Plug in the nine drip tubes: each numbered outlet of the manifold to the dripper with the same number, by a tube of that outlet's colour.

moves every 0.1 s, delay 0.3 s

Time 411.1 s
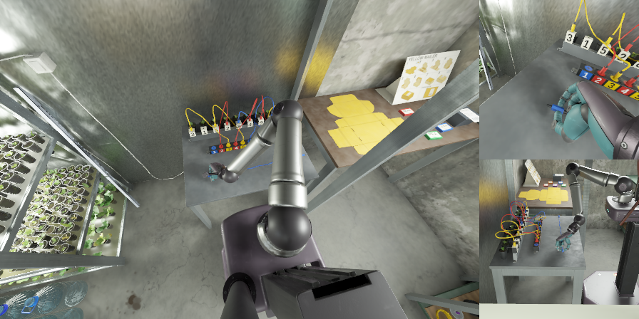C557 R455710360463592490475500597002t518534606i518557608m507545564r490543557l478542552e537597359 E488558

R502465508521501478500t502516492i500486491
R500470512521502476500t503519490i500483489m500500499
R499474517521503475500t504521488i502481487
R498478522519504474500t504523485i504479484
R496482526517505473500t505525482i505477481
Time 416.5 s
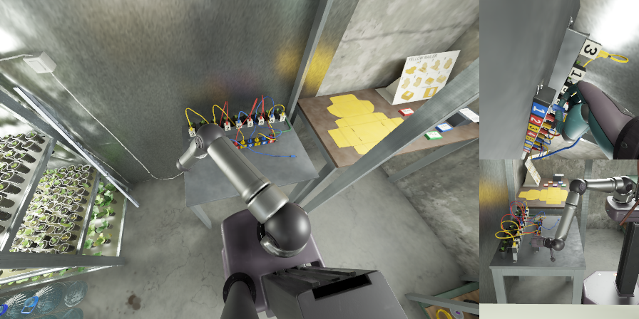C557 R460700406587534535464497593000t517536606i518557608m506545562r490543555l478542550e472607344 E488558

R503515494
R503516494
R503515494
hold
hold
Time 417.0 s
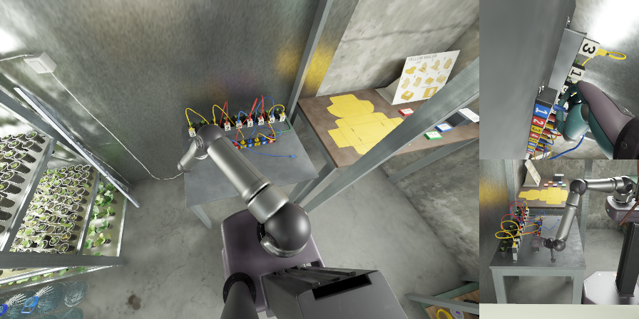C557 R460701406586535536463494593000t516538605i518559608m506545562r490543555l478542550e472607344 E488558

hold
hold
hold
R502504498t504514491i504482490
R501499500t500501499i500497499
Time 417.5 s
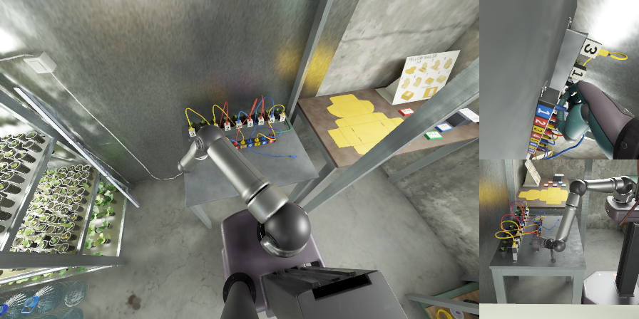C557 R460702406586535536464493593000t514538605i518559608m506545562r490543555l478542550e472608344 E488558

R501497501t500498500i500502500
R500496499t500496501i499504500
R493489496t501493501i499507500m500499502r500499502l500499501
R486480491t502492501i499506499m500499507r500499504l500499503
R486463488500500501500t503495501i500503500m500498507r500498507l501498506
R494449487500501502500m500499507l500499504
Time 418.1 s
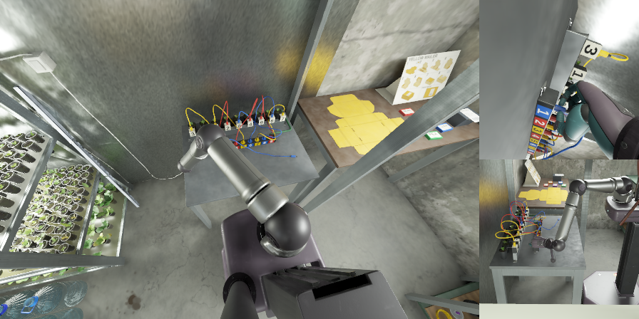C557 R460701406586536536463495593004t514534605i518562608m506545562r490543556l478542551e472607343 E488558

R511440490499502503500i500499500m500500506r500500503l500500502e519444502
R527439491498503504500r500500502l500500502
R542444493497504506500r500499503
R552449494497505507500
R560458495496506508500r500500502l501500502
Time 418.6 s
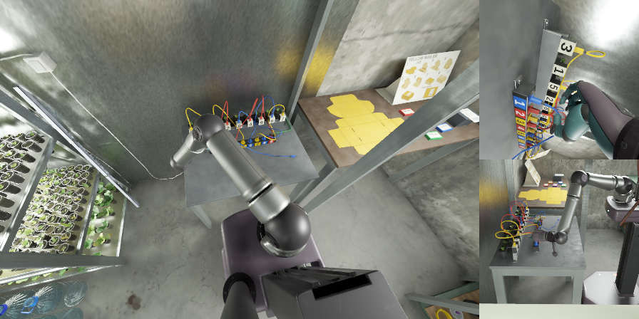C557 R458685402586537535464495593011t517528607i517566608m506543572r490541562l478540556e473595342 E488558

R565465495496507509500
R568472495496507509500
R570477495496507509500l500499501
R571482494496507509500
R572486494496507509500e552466489
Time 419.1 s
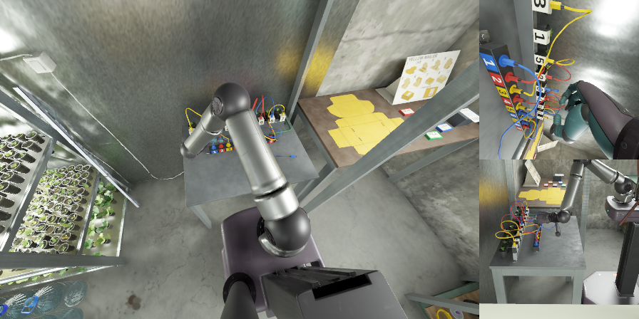C557 R479667399583548527471496596011t517528607i517566608m506543574r490540566l479540559e491570342 E488558

R573490494497507510500
R574493495497507510500
R574495495497507510500
R574498494497506510500
R574500494498506510500
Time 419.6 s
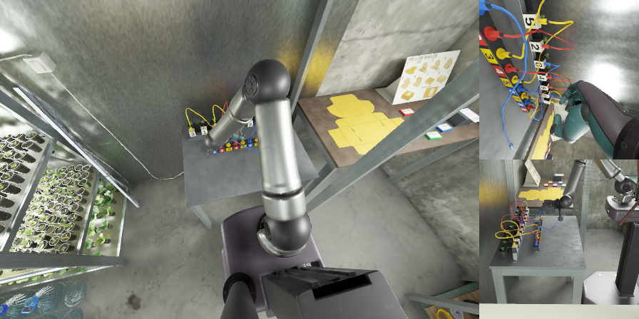C557 R504662396579558518480497598011t517528607i517566608m506543574r490540566l478539560e511554338 E488558

R574503494498506510500
R573506494498507510500e540491486
R573510494498507510500e540495489
R572514494498507510500e541500493
R571519494499506510500e540505496
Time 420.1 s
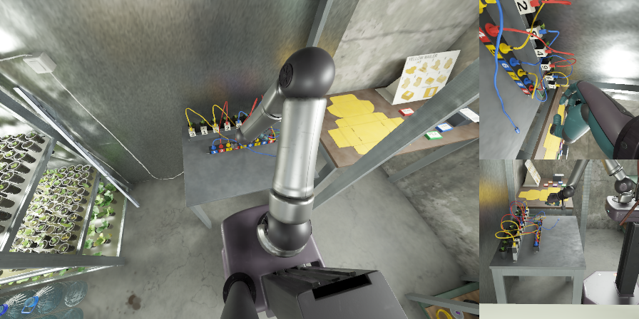C557 R535662393570570509490498599011t517528607i517566608m506543574r490540566l478539560e528546330 E488558

R567525494499506510500e542511502
R564532494499506509500e544519507
R558540495499505507500e546527513
R550547495499504506500e546535516
R537546496
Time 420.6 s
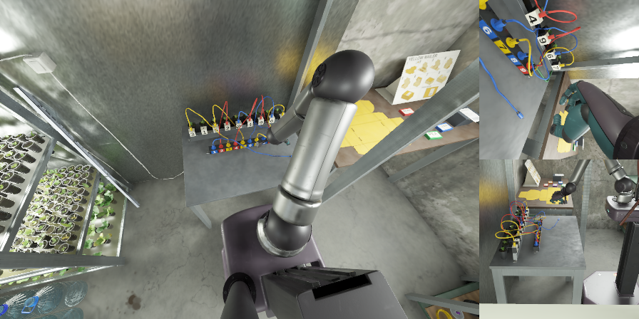C557 R563669390560580501499499600011t517528607i517566608m506543574r490540566l478539560e543545327 E488558

R525540497
R514530498
R507521499
R503513499501500500500
R501508499
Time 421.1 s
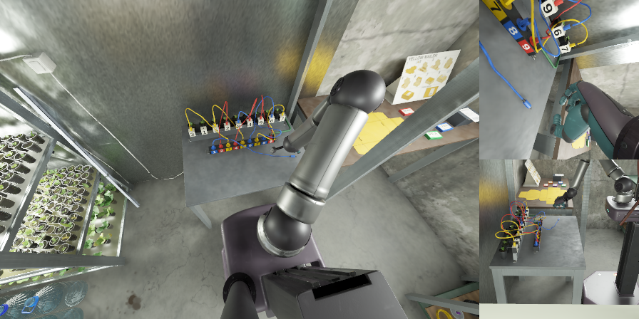C557 R578685388555584497503501600011t517528607i517566608m506543574r490540566l478539560e560558332 E488558

R501505499
hold
R500502499
hold
hold
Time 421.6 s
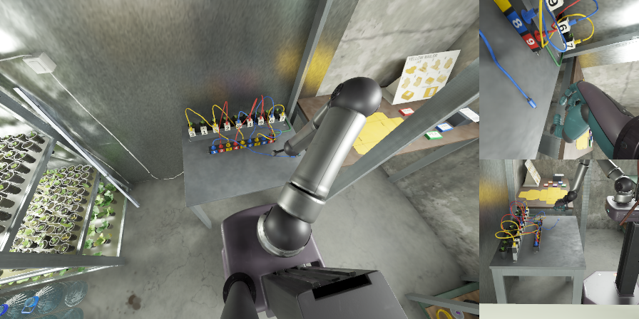C557 R581692388555584498503500600011t517528607i517566608m506543574r490540566l478539560e563563335 E488558

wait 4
R499499499
hold
hold
R498510501500501500500
R498521503500502500500
R497534505500503501500e506532519
R497540506500503501500e507538520
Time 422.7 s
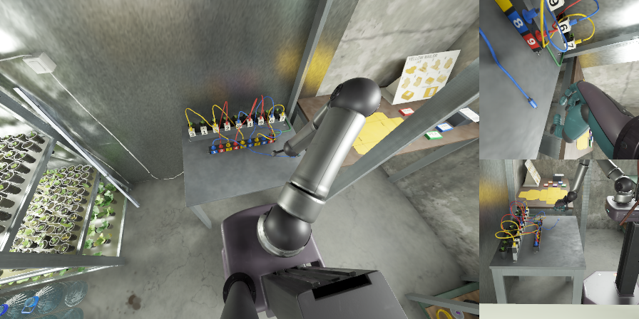C557 R580692388555584498503500600011t517528607i517566608m506543574r490540566l478539560e564564335 E488558

R498539504500503500500e508538518
R499534503500502500500
R499526501
R499520500
R499515500
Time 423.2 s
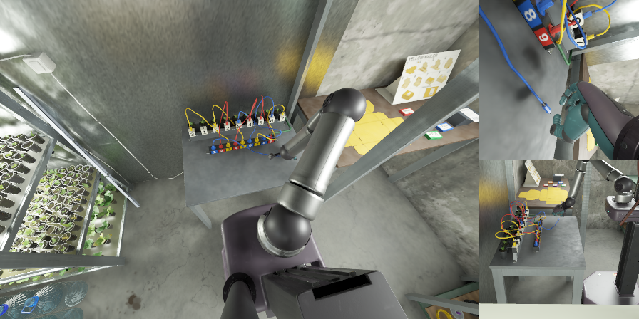C557 R580706390554584496507500600011t517528607i517566608m506543574r490540566l478539560e565575341 E488558

R500511500
R500507500
R500503499
hold
hold
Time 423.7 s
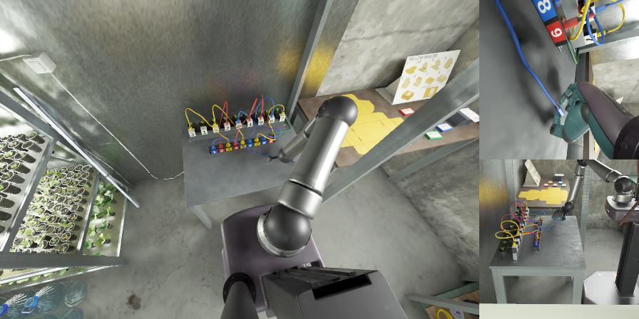C557 R579713391554584495508500600011t517528607i517566608m506543574r490540566l478539560e567583345 E488558

Rt501505500i501496500
hold
hold
Ri500496501
Ri500496501
Rt500498501i500496501
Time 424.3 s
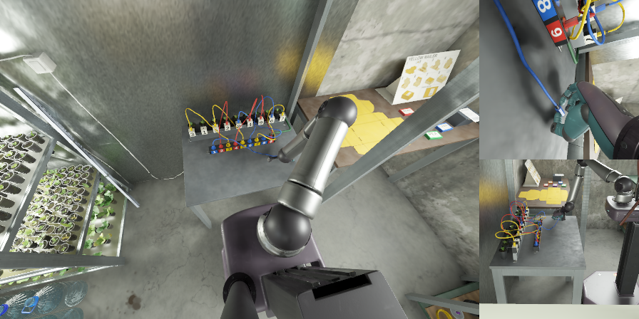C557 R580713391554584496508500600007t517531606i518564607m506543574r490540566l478539560e567584345 E488558

Rt500496500i500496500
Ri500495500
hold
Ri500496501
Ri500496501
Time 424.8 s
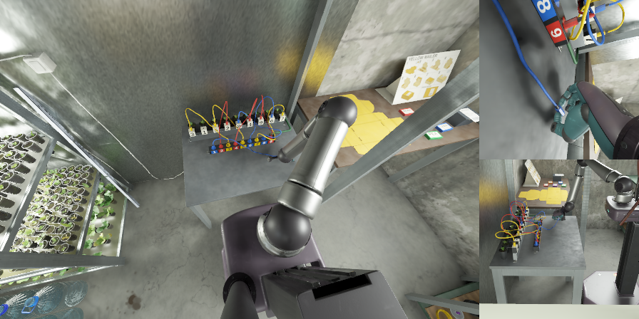C557 R580713391554584496508500600005t517531606i518559607m506543574r490540566l478539560e567584345 E488558

hold
Ri500496500
Rt500502499i500499499
Rt501506498i501496498m500500498r500500498l501501498
Rt501510496i501493496m500500497r500500497
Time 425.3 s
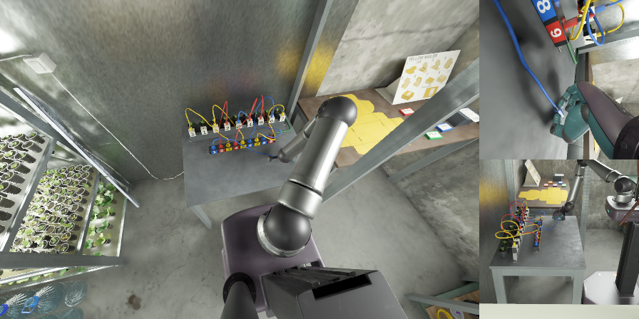C557 R580713392554584496508500600005t517529606i519555608m506543574r490540566l478539560e567584345 E488558

Rt501508497m500500497l501501497
R499502498500501500500m500500497r500500497
Rm500500497r500500497l500500498
Rm500500497l500500498
Ri502491495m500500497r500500497l500500498
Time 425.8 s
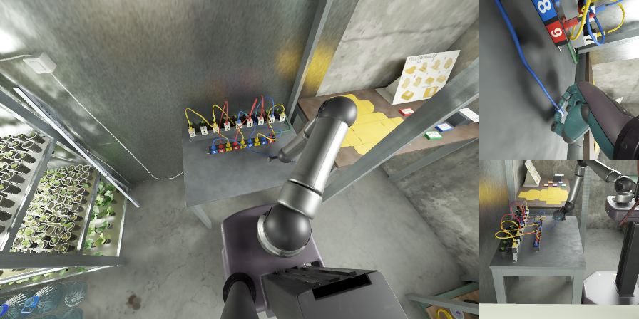C557 R580713391554584496508500600002t517533606i519557607m506543571r490540563l479540557e567584345 E488558

hold
R500501499m500500497r500501497l500501498
R500499499
R500496499
R500492498m500501498r500501498l500501498
R500490499t500504497
R499491499t499501498i500494497
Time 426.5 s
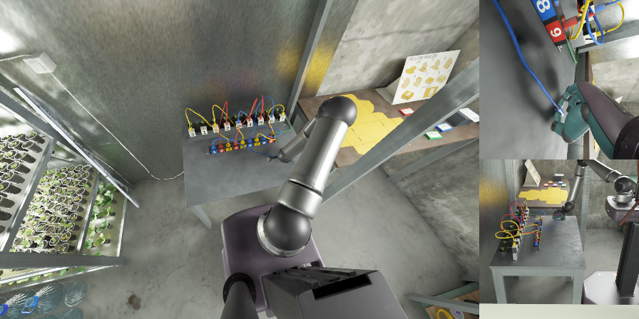C557 R580713391554584495509500600002t518533606i519557608m507544565r490541558l478541553e567584345 E488558

R499494499t499500499i500495498r499501499
hold
R500498499r500501500
Rt500501498
hold
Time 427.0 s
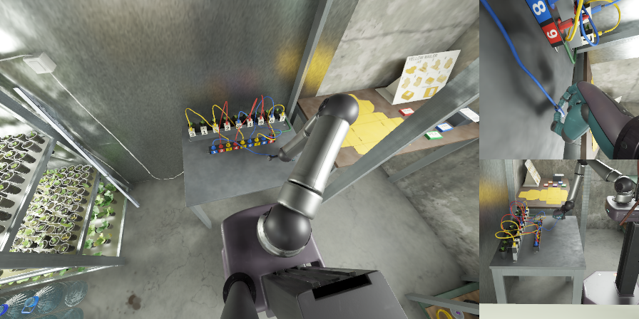C557 R579711391554584495509500600003t518532606i519556608m507545563r490542556l478542551e566581344 E488558

hold
R499488499t500505497i502493496m500500502r500500501l501499501
R498475500t500510495i502489493
R494457501501501502500t500511494i502487492m500500501e493462483
R489446502503502505500t501512494i501485491m500500499r499500499l500501500
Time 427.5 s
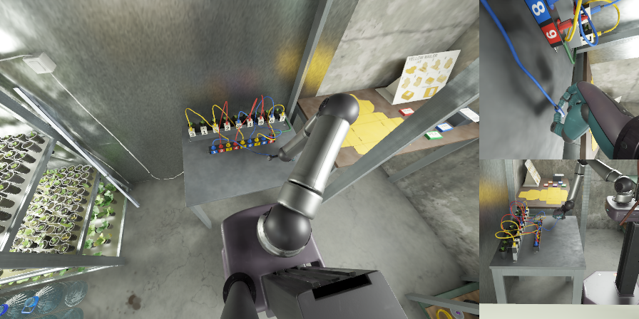C557 R579710391554584495509500600003t518532606i519556608m507545563r490543556l478542551e566581344 E488558

R482438504505505509500i498485491l500501499
R476436506507507512500
R468437508509509516500i503484490m500501499e485450465
R462441510511510519500e487457465
R456447511512511521500e490465469
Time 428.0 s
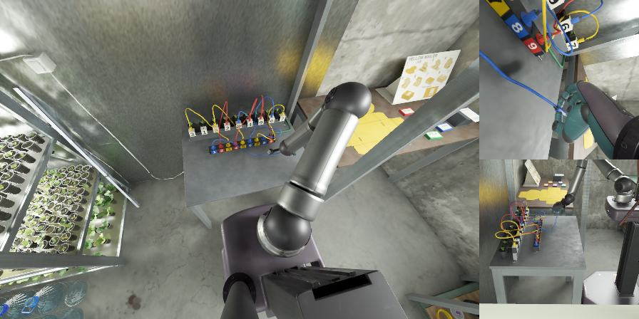C557 R577695392551586497511498599001t517534606i519556609m507545564r490543556l478542552e563566338 E488558

R451453513513512522500t501515491i504482487
R445460514514511522500t502518489i505479485
R442467516514511522500t501514492i504483488m500500499r500501499
R439473516514510521500t501512493i503484489
R437478517513510521500e497502503
